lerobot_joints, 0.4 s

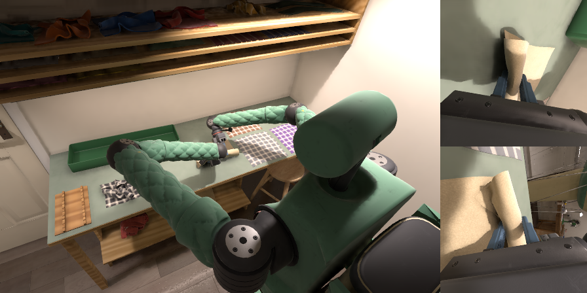R joints 76 28 -104 66 124 -107 -47, 763 -176 34, -81 8 -57, -57 5 82, 34. L joints 86 18 -117 102 38 -64 11, 783 -73 28, 59 -5 -81, 81 -8 59, 24. Torso joints 701. Base. Camera -77 426 1045, 61 -41 -68, -52 -85 4
{"right_j1.pos": 76.1, "right_j2.pos": 27.6, "right_j3.pos": -103.5, "right_j4.pos": 66.0, "right_j5.pos": 124.0, "right_j6.pos": -106.8, "right_j7.pos": -46.5, "right_grip.pos": 31, "left_j1.pos": 85.8, "left_j2.pos": 18.0, "left_j3.pos": -117.2, "left_j4.pos": 101.7, "left_j5.pos": 38.3, "left_j6.pos": -64.3, "left_j7.pos": 10.6, "left_grip.pos": 22, "t1.pos": 701.1, "forward.pos": 0.0, "left.pos": 0.0, "turn_left.pos": 0.0}

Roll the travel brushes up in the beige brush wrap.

{"right_j1.pos": 76.1, "right_j2.pos": 27.7, "right_j3.pos": -103.5, "right_j4.pos": 66.2, "right_j5.pos": 124.1, "right_j6.pos": -106.8, "right_j7.pos": -46.3, "right_grip.pos": 50, "left_j1.pos": 85.8, "left_j2.pos": 18.0, "left_j3.pos": -117.2, "left_j4.pos": 101.7, "left_j5.pos": 38.2, "left_j6.pos": -64.3, "left_j7.pos": 10.7, "left_grip.pos": 20, "t1.pos": 701.1, "forward.pos": 0.0, "left.pos": 0.0, "turn_left.pos": 0.0}
